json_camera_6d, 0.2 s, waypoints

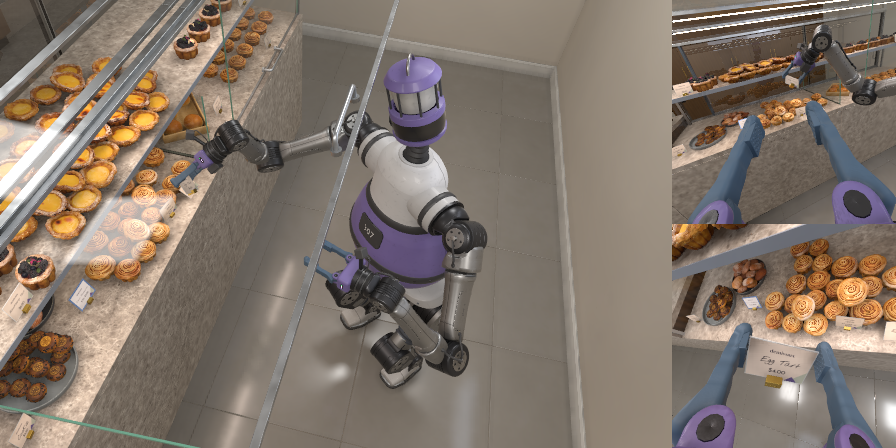R -450 -134 1544, -77 55 32, 21 -27 94, 71. L -49 75 1335, -83 -47 29, 55 -67 50, 50. Camera 1426, 6 -64 -77
{"right": {"position": [-0.450, -0.134, 1.544], "rotation": [-0.604, -0.791, -0.094, 0.205, -0.268, 0.941], "gripper": 0.071}, "left": {"position": [-0.049, 0.075, 1.335], "rotation": [0.045, -0.578, -0.815, 0.550, -0.667, 0.503], "gripper": 0.050}}

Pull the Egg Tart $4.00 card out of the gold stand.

{"right": {"position": [-0.421, -0.092, 1.563], "rotation": [-0.741, -0.656, 0.145, 0.226, -0.040, 0.973], "gripper": 0.062}, "left": {"position": [-0.097, 0.064, 1.372], "rotation": [0.013, -0.571, -0.821, 0.570, -0.670, 0.476], "gripper": 0.050}}
